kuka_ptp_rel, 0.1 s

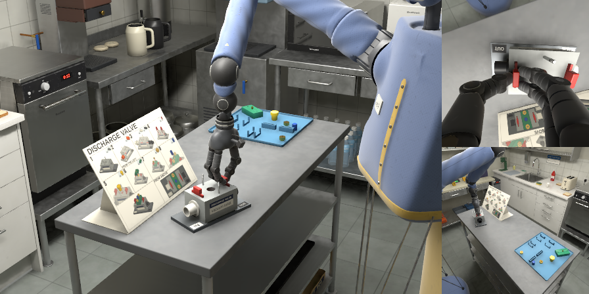R joints -51 132 28 133 -49 -2 128, 553 -339 117, 4 1 -100, 84 54 4, 6, tips 0 -14 176, 15 14 178, -15 15 177. Torso joints 821. Base. Camera 775 1456 1025, -11 -91 -40, -99 13 -2

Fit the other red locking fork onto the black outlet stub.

GRIP(5.2)
SET_thumb({thumb_x 0.0, thumb_y -18.9, thumb_z 8.0})
SET_index({index_x 0.0, index_y 16.1, index_z 5.9})
SET_middle({middle_x 0.0, middle_y 14.9, middle_z 5.9})
